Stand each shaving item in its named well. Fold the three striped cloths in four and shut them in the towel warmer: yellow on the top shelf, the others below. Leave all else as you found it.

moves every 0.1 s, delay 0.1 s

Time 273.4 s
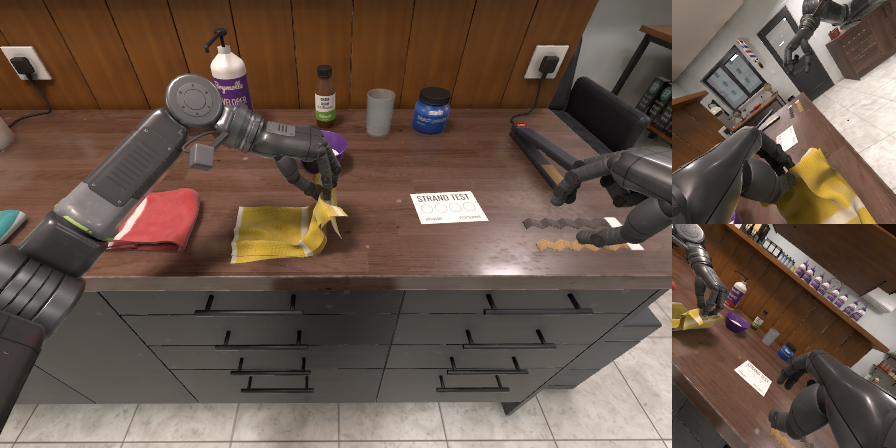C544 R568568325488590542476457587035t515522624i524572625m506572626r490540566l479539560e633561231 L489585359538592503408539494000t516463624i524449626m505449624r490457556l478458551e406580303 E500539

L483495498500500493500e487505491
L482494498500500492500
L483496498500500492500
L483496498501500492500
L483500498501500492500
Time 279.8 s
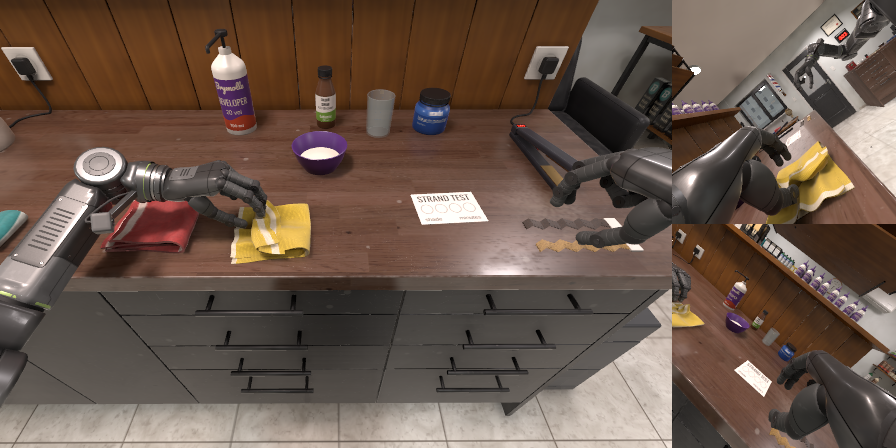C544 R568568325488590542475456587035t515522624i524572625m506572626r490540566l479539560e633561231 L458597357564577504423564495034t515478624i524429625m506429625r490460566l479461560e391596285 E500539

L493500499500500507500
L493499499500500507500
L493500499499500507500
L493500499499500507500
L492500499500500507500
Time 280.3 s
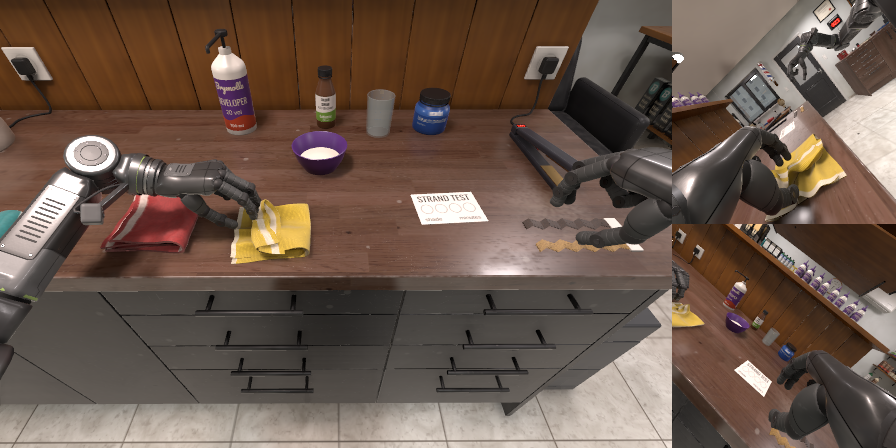C544 R568568325488590542475456587035t515522624i524572625m506572626r490540566l479539560e633561231 L454598357554584504416555494034t515478624i524429625m506429625r490460566l479461560e389592286 E500539

L492499499500500506500
L492499499499500506500e495489501
L492499499499500507500
L491498499500500507500
L491498499500500507500
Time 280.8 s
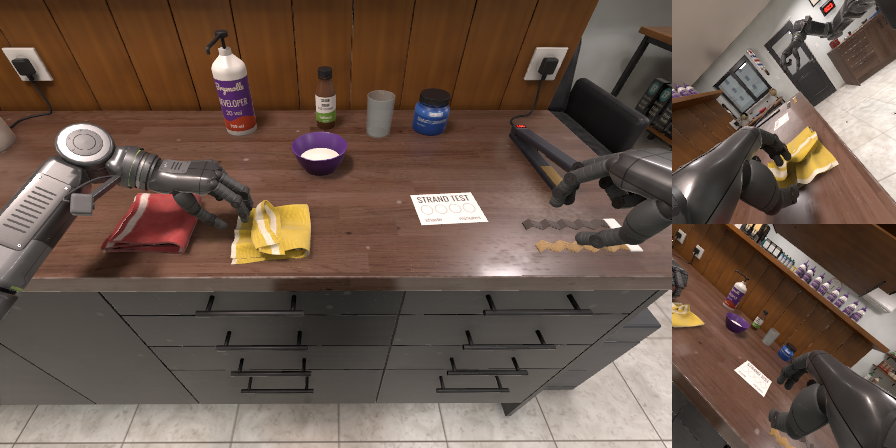C544 R568568325488590542475456587035t515522624i524572625m506572626r490540566l479539560e633561231 L449598356544590503410544494034t515478624i524429625m506429625r490460566l479461560e386588286 E500539

L491499499500500507500
L491498499500500507500
L491499499499500507500
L491498499499500506500
L491498499499500506500
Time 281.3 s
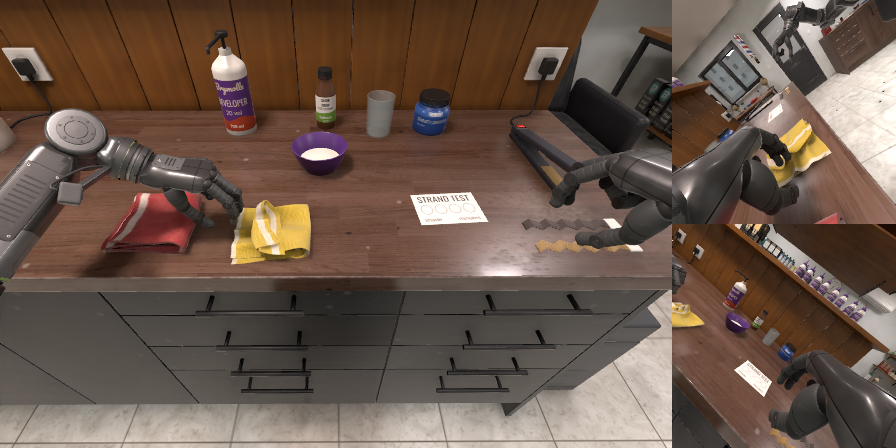C544 R568568325488590542475457587035t515522624i524572625m506572626r490540566l479539560e633561231 L445598356533594502406533494034t515478624i524429625m506429625r490460566l479461560e385584287 E500539

L491498499500500507500
L491498499500500507500
L491497499500500507500
L491493498500500507500
L492487497500500506500
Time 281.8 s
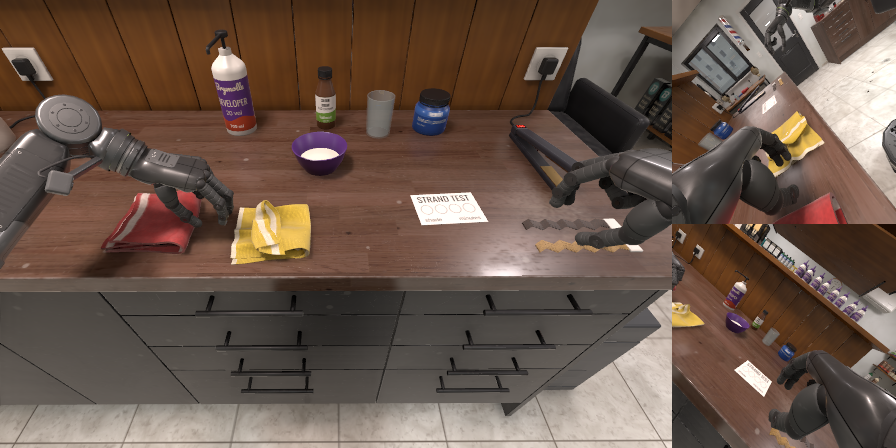C544 R568568325488590542475456587035t515522624i524572625m506572626r490540566l479539560e633561231 L440597356522598502403522493034t515478624i524429625m506429625r490460566l479461560e384580288 E500539

L492484496499500506500
L493482496499500505500
L494484497500500504500
L495486497500500504500
L496490498
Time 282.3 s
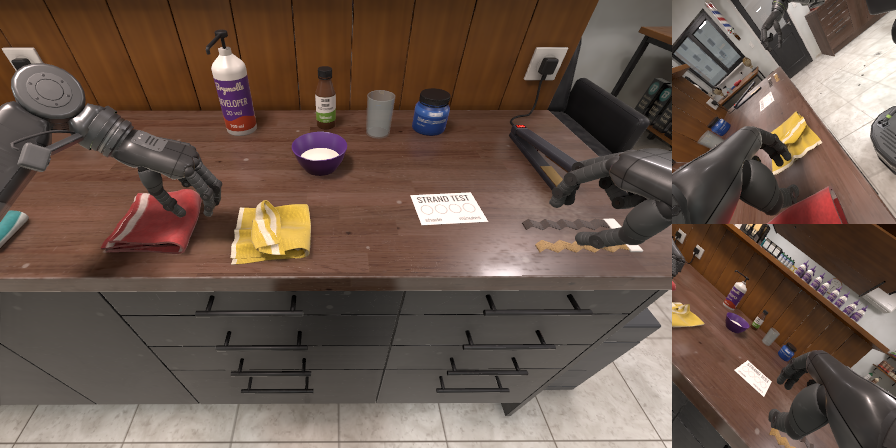C544 R568568325488590542475456587035t515522624i524572625m506572626r490540566l479539560e633561231 L436590354513599501401513493034t515478624i524429625m506429625r490460566l479461560e383575289 E500539

L497493498500500502500
hold
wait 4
L500499500
L501499500
hold
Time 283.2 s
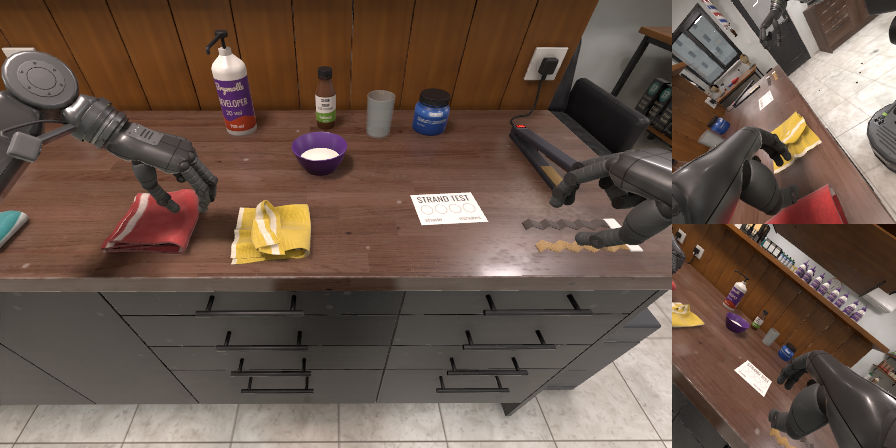C544 R568568325488590542475456587035t515522624i524572625m506572626r490540566l479539560e633561231 L435588354510599501401510493034t515478624i524429625m506429625r490460566l479461560e383573289 E500539

hold
hold
L506497501500500502500t500506500i500494500m500494500
L514496503499500505500t500511500i500489500m500488500
L524494506499500510500t500515500i500485500m500485500
L531493508499500513500
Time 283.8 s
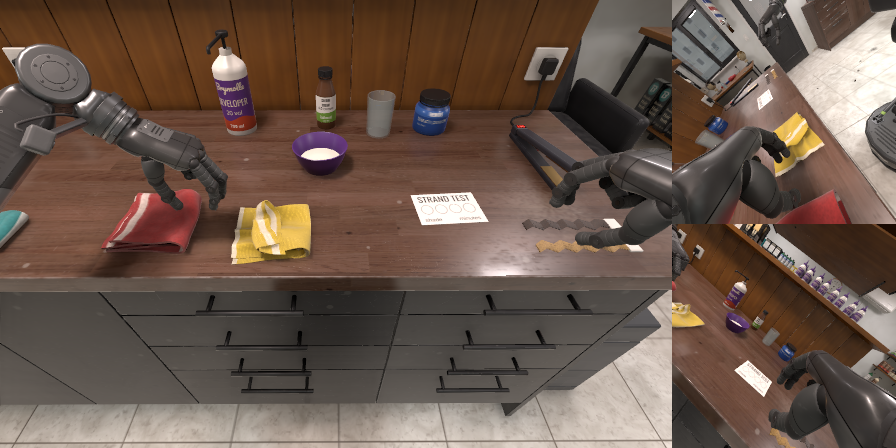C544 R568568325488590542475456587035t515522624i524572625m506572626r490540566l479539560e633561231 L439587355506600500400506493049t515485625i524421625m506420625r490460566l479461560e385572292 E500539

L536492509499501514500
L537494510499500514500m500498500
L538499510500500514500e533482523
L538505510500500513500
L535512509500500511500
